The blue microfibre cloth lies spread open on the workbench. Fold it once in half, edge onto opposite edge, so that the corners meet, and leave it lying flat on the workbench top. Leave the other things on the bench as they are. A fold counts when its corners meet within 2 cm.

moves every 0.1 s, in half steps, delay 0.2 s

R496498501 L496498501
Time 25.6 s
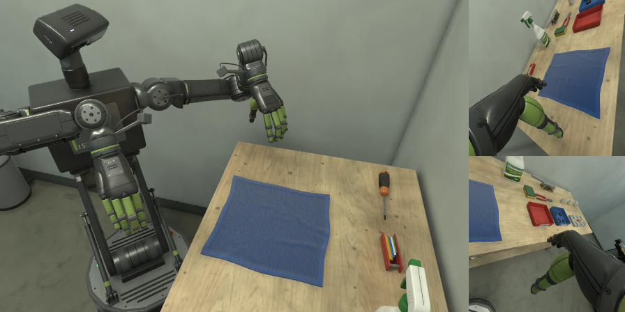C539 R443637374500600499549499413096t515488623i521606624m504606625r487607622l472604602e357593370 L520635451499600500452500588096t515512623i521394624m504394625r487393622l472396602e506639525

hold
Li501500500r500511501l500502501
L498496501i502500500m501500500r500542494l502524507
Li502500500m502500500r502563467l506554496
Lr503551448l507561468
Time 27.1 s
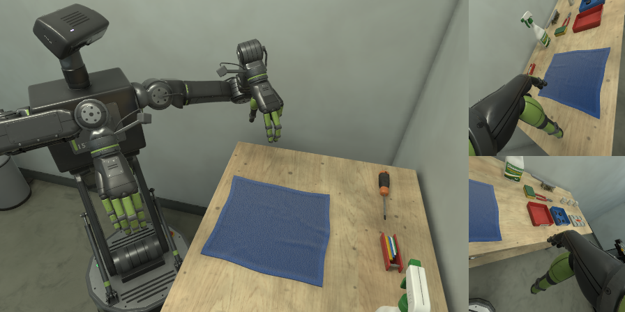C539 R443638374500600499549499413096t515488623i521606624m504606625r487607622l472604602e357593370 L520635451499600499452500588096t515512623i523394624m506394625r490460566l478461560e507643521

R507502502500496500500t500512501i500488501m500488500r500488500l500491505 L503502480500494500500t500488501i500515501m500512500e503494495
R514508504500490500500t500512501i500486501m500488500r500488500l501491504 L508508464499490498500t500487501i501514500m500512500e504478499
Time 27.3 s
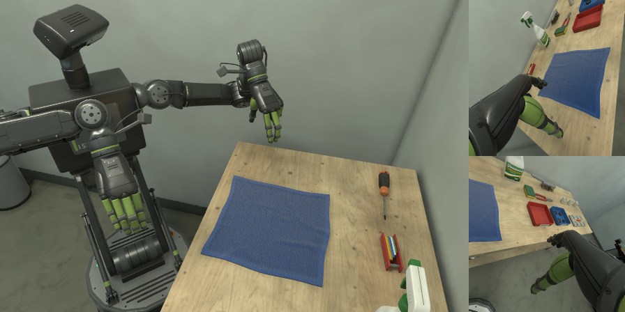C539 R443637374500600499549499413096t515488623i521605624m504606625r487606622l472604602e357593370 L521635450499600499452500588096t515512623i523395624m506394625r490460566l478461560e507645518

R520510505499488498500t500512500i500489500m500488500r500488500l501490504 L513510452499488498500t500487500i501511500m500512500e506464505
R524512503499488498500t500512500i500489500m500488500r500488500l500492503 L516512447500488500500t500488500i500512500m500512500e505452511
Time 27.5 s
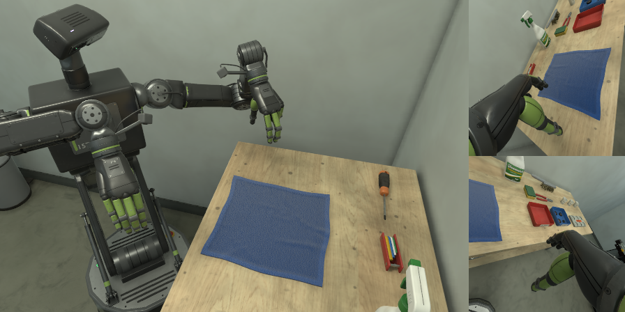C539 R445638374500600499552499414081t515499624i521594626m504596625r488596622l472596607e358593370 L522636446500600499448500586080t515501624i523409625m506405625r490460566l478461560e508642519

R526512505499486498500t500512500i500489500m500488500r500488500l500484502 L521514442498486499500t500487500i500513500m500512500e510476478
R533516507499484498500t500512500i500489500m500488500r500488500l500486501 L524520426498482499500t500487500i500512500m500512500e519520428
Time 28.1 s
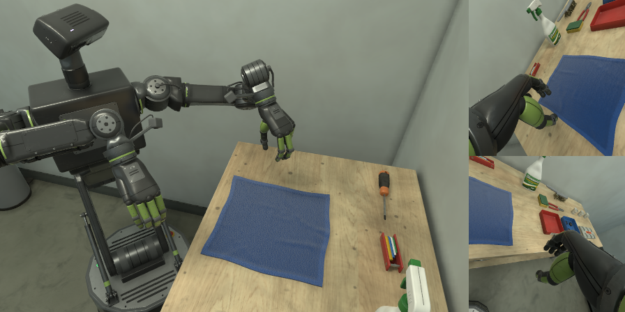C539 R455644375501600499565499424042t515518624i521574626m504575625r488575622l472576609e366599370 L529642425500600499436500577039t515481624i524428625m506425625r490460566l478461560e512642500

R540526509499482498500t500503500 L526528409499480496500t500501500i500501500
R540526509499482498500t500503499i500496499 L528530409499480496500t500494498i499504499m500505498r500500498l500500498
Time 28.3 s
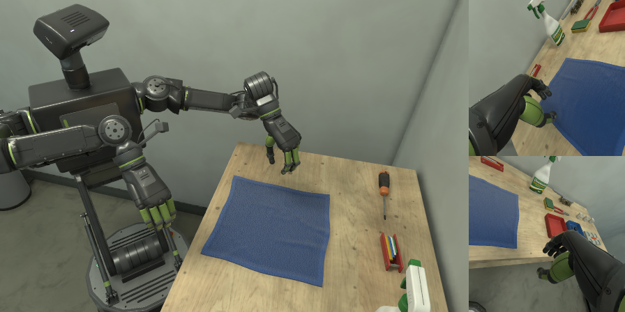C539 R462648376501600499571499430032t515523625i521570626m504571625r488571622l472572609e369601371 L533646411500600499430501571032t515477624i524430625m506429625r490460566l478461560e512644490

R542528507499482498500t500502500i500499500 L530532408499482496500t500498500i500501500m500501500r500500499l500500499
R542530507499482498500t500501500 L528534411499482496500t501493499i500504499m500503499r500500498l501500498
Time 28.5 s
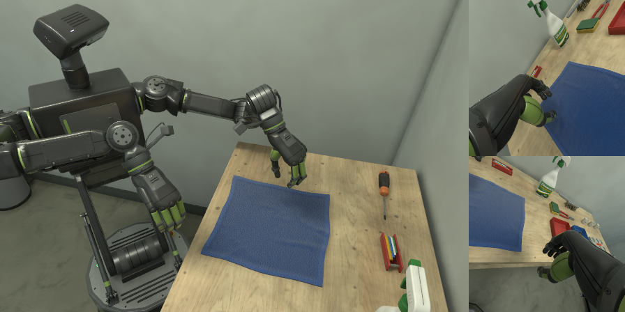C539 R466651377501600499576498435029t515524624i521568625m504568625r488569622l472571609e372603371 L536650401501600499424501565030t515476624i524431625m507432625r490460566l478461560e511645480

R540530507499480498500 L528534411497480497500t500502501i500499501m500498501r500500501l501500501
R540532507499480498500i500501500 L528536411497478497500
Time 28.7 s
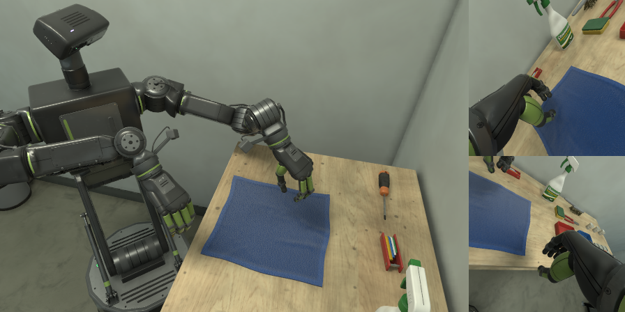C539 R471655378501600499580498440028t515525624i521568626m504568625r488569622l472571609e376606372 L539653391501600499420501560026t515473624i524433625m506433625r490460565l479461559e508646470

R540534507499478498500 L527538413499476496500l500500501
R538538508499476498500 L526542418499474498500t500501500i500499500
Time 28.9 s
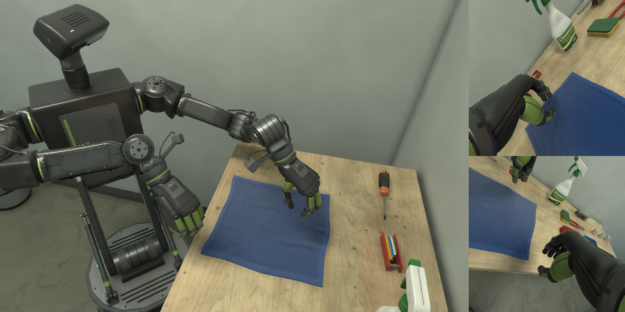C539 R476658378502600499585498447028t515525624i521568626m504568625r488569622l472571609e379609373 L542657380502600499416502554027t515474624i523432626m506432625r490460566l479461559e505645461

R533538507499474496500 L524542426498474499500
R524534505499476496500 L519538443497476497500
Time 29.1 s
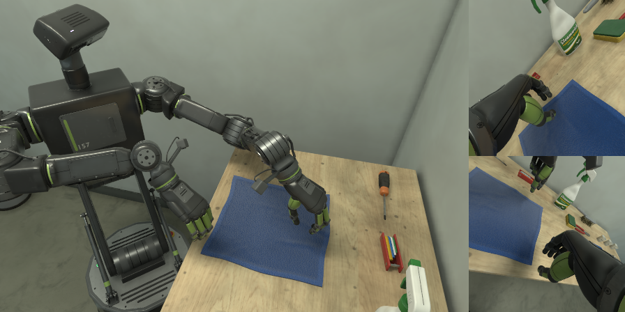C539 R481663379502600499589498455028t515525624i521568626m504568625r488569622l472571609e382613374 L545662371502600500411502545029t515475624i523432626m506431625r490460566l479461560e500642451

R516528504499480498500 L512530463497480497500
R507520504499486498500 L507522481497484497500
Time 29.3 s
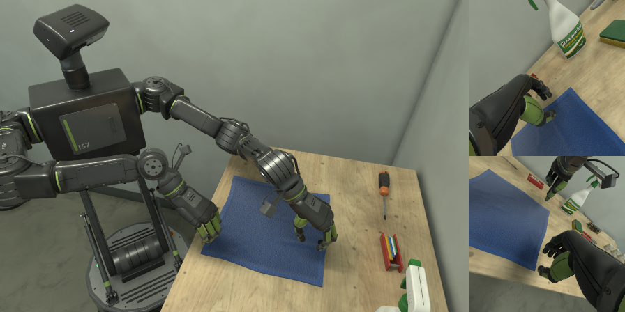C539 R484667379503600499593497463028t515525624i521568626m504568625r488569622l472571609e383617374 L547667364503600499407503537029t515475624i523431626m506431625r490460566l479461560e495639443

R503510503499490498500 L502514493499488498500
hold
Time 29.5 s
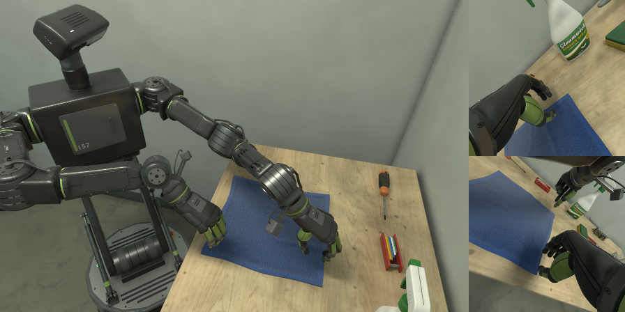C539 R485669379503600499595497468028t515525624i521569626m504568625r488569622l472571609e384619374 L548669361503600499406503533029t515475624i523431626m506431625r490460566l479461560e492637439

R498498501
hold
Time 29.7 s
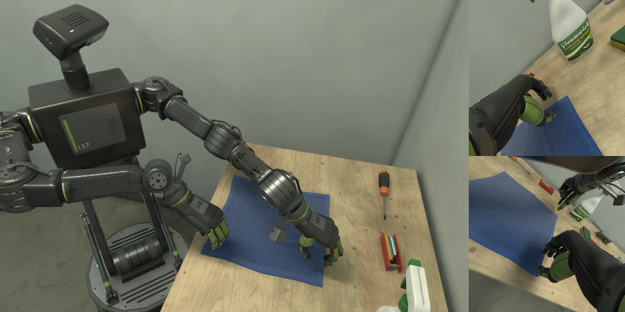C539 R486670380503600498596496471028t515525624i521568626m504568625r488569622l472571609e384620374 L548670360503600499404503529029t515475624i523431626m506431625r490460566l479461560e491636437

hold
hold
hold
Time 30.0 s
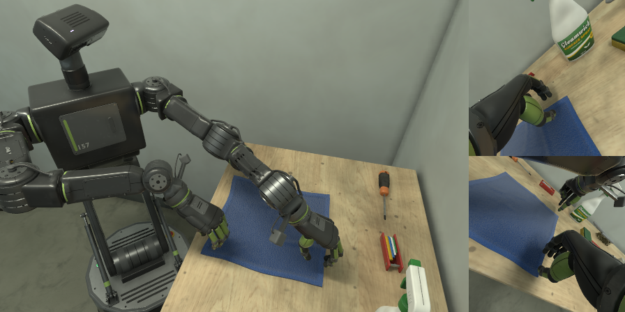C539 R486670380504600499596496471028t515525624i521568626m504568625r488569622l472571609e384620374 L549670360504600499404504529029t515475624i523431626m506431625r490460566l479461560e491636437

R494496502 L495496504
R492496502 L493494504
R494496502
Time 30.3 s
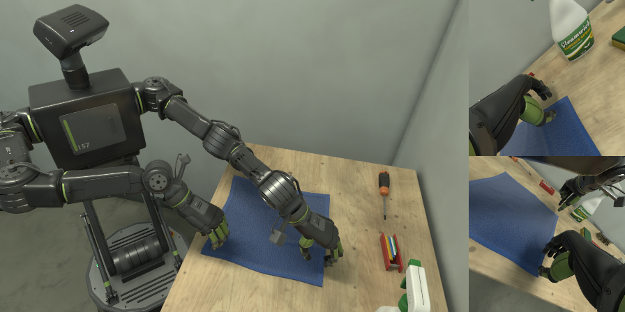C539 R486670380504600499596496471028t515525624i521568626m504568625r488569622l472571609e384620374 L548670360504600499404504529029t515475624i523431626m506431625r490460566l479461560e491636438

hold
hold
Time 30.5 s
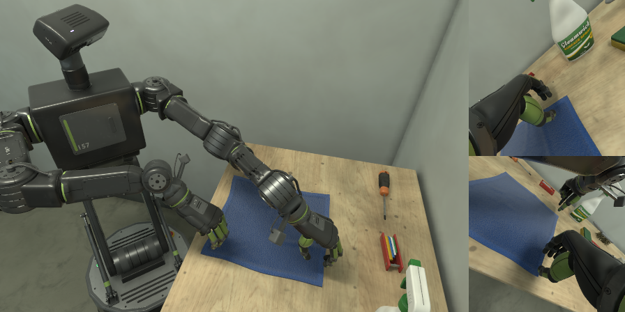C539 R485670380504600499596496471028t515525624i521568626m504568625r488569622l472571609e384620374 L548670361504600499404504529029t515475624i523431626m506431625r490460566l479461560e491637438

R498510499 L498510499
R496530495502502499500 L498532494500502500500
R496546493 L500544492
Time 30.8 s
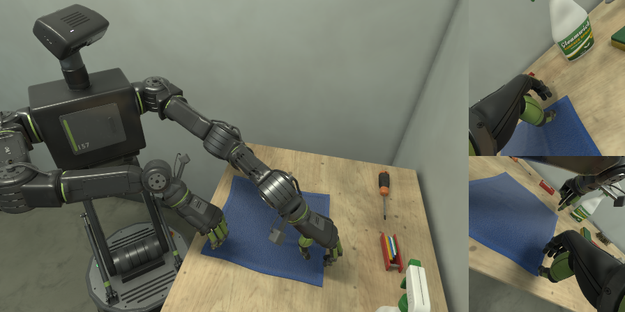C539 R485670380504600499596496471028t515525624i521568626m504568625r488569622l472571609e384620374 L548670360504600499404504529029t515475624i523431626m506431625r490460566l479461560e491637437

R496546495 L500546492
R498538499 L499538496
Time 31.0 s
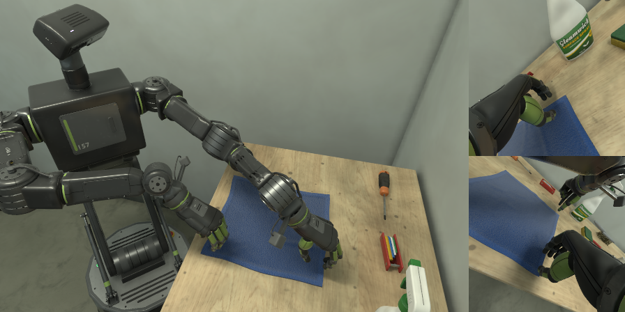C539 R485675379504600499595496470028t515525624i521568626m504568625r488569622l472571609e384623374 L549675360503600499405503530029t515475624i523431626m506431625r490460566l479461560e489638436

R498530501 L496528501
R499520502 L495518504
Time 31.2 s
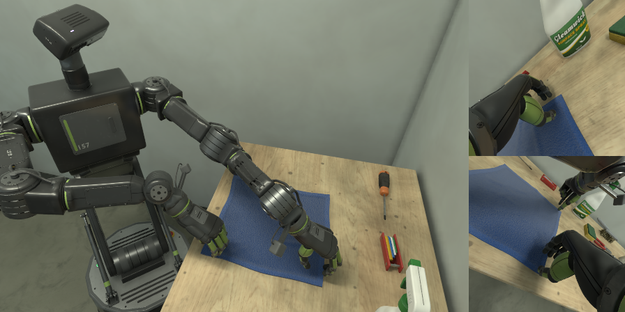C539 R485680378503600499595497470028t515525624i521568626m504568625r488569622l472571609e384625374 L549680358503600499405503530029t515475624i523431626m506431625r490460566l479461560e488638435

R496510501 L495510504
R496508501m500501500
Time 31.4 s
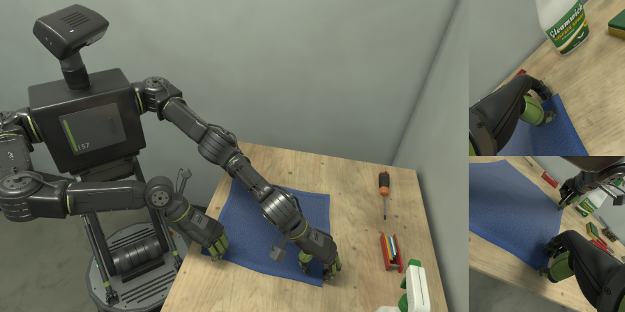C539 R485683378504600499595496470028t515525624i521568626m504568625r488569622l472571609e384627374 L549683358503600499405503530029t515475624i523431626m506431625r490460566l479461560e487639435

L497506503500500500500
L499506502t500502501
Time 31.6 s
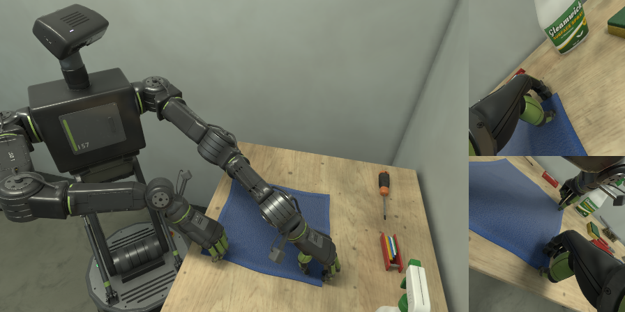C539 R485683378504600499595496470028t514526624i521569626m504568625r488569622l472571609e384627374 L549683358503600499405504530028t515474624i523431626m506431625r490460566l479461560e487639434

Lt500503501
hold
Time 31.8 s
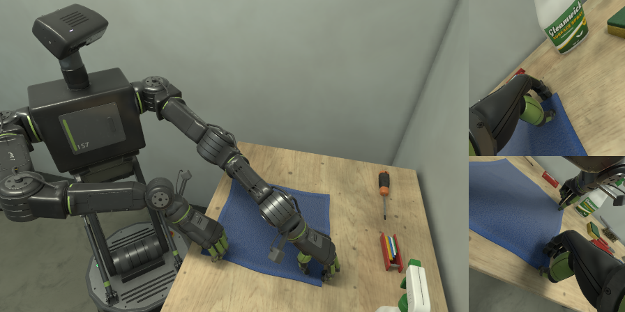C539 R485683378504600499595496470028t514526624i521569626m504568625r488569622l472571609e384627374 L549683358503600499405504530027t515473624i523431626m506431625r490460566l479461560e487639434

hold
R498506499t501503500i500497500m500499500r500494500l500494500 Lt501498500i500503500m500502500
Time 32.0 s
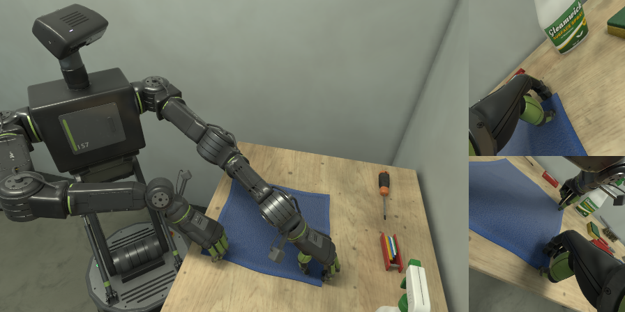C539 R485683378504600499595496470028t514526624i521569626m504568625r488569622l472571609e384627374 L549683358503600499405503530028t515474624i523431626m506431625r490460566l479461560e487639434

R499506498499500502500t501510498i500494498m500498499 L497506505t501491498i500506498m500505498r500500498l500500498
Rt502517496i500490498m500496499l500495500 L495506506t502484496i499509498m500508497r500500497
R499504498t502517495i500491498m500495499r500497500l500497500 Lt502483495i499508498m500508497l501500497
